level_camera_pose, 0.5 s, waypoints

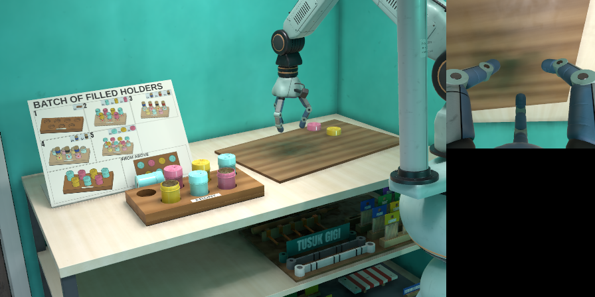R 173 485 1606, -1 100 1, -100 -1 9, 68, tips 0 -42 147, 36 21 147, -36 21 146. Base. Camera 602, -2 33 95, 100 5 0
R543621652499600501400499509068t500500500i500500500m500500500 B500500500

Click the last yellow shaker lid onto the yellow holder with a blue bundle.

R564621675499600501401499511068
